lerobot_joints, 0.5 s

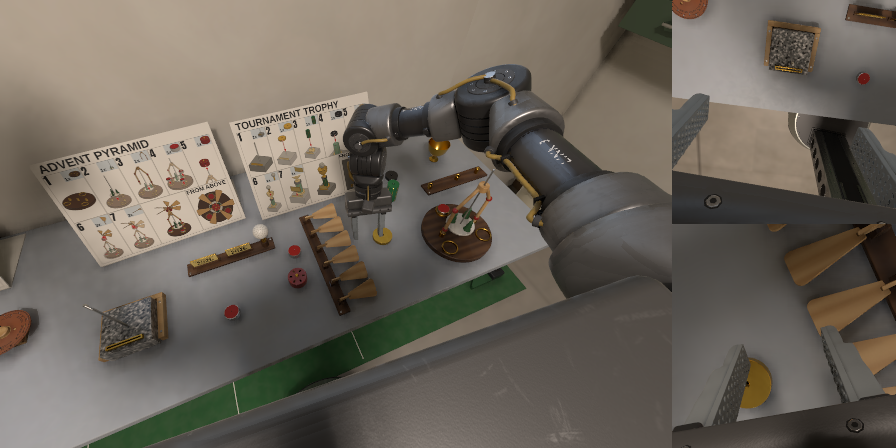R joints 84 22 -115 74 -72 19 -29, 498 -229 859, -34 4 -94, 15 99 -1, 56. L joints -27 140 32 102 -74 41 134, 471 423 1250, 0 0 -100, 0 -100 0, 110. Torso joints 805. Base. Head -17 54. Camera 120 -21 1491, 56 -17 -81, -30 -96 0
{"right_j1.pos": 83.7, "right_j2.pos": 21.5, "right_j3.pos": -115.0, "right_j4.pos": 74.4, "right_j5.pos": -72.3, "right_j6.pos": 19.0, "right_j7.pos": -28.6, "right_grip.pos": 51, "left_j1.pos": -27.0, "left_j2.pos": 139.7, "left_j3.pos": 32.3, "left_j4.pos": 101.7, "left_j5.pos": -73.8, "left_j6.pos": 40.6, "left_j7.pos": 133.6, "left_grip.pos": 100, "t1.pos": 805.4, "forward.pos": 0.0, "left.pos": 0.0, "turn_left.pos": 0.0, "pan.pos": -17.2, "tilt.pos": 54.5}

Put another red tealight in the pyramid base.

{"right_j1.pos": 75.7, "right_j2.pos": 16.3, "right_j3.pos": -100.7, "right_j4.pos": 81.9, "right_j5.pos": -69.4, "right_j6.pos": 8.0, "right_j7.pos": 13.1, "right_grip.pos": 52, "left_j1.pos": -27.0, "left_j2.pos": 139.7, "left_j3.pos": 32.3, "left_j4.pos": 101.7, "left_j5.pos": -73.8, "left_j6.pos": 40.6, "left_j7.pos": 133.6, "left_grip.pos": 100, "t1.pos": 805.4, "forward.pos": 0.0, "left.pos": 0.0, "turn_left.pos": 0.0, "pan.pos": -17.2, "tilt.pos": 54.5}
